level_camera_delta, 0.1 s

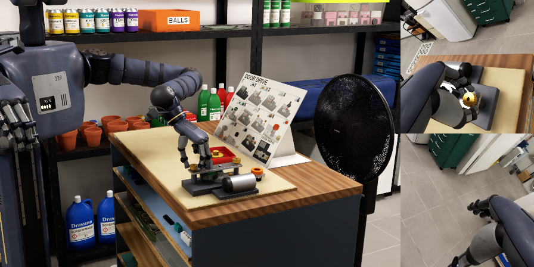R -373 285 909, 0 100 0, 82 0 -58, 96, tips 15 -12 123, 21 106 124, 4 106 125, -13 107 122, -28 104 102. L -18 495 1312, 1 100 -1, -93 1 37, 24, tips 15 -27 124, 24 -66 125, 7 -66 125, -9 -40 66, -21 -39 59. Base. Camera 590, 0 29 96, 100 0 0

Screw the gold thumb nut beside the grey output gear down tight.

R500500501 L500500501501488500498t500499500i500503500m500501500r499500500l501500500 B500500500
